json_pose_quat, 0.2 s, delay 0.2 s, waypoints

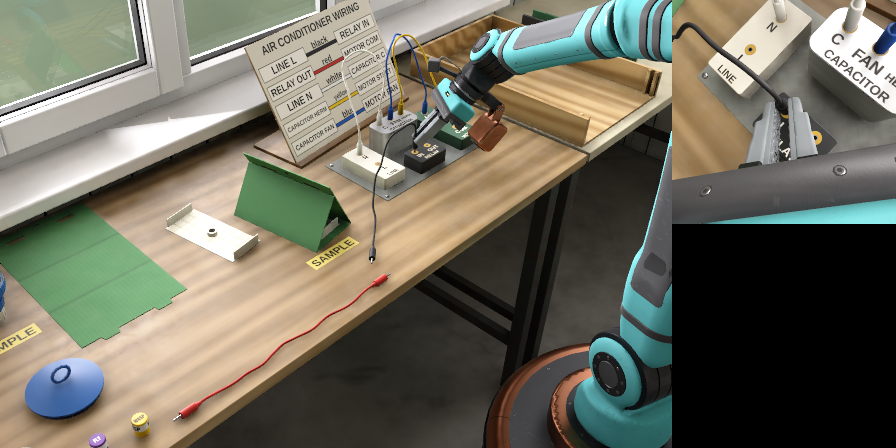R 616 -153 68, 46 45 -77, 70 -71 0, 10. Base. Camera -52 1072 885, 47 -65 -60, -81 -58 0
{"arm": {"position": [0.616, -0.153, 0.068], "rotation": [0.128, -0.869, -0.358, -0.316], "gripper": 0.010}, "base": [0.000, 0.000, 0.000]}

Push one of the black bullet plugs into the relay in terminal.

{"arm": {"position": [0.616, -0.154, 0.059], "rotation": [0.132, -0.870, -0.357, -0.314], "gripper": 0.000}, "base": [0.001, 0.000, 0.000]}
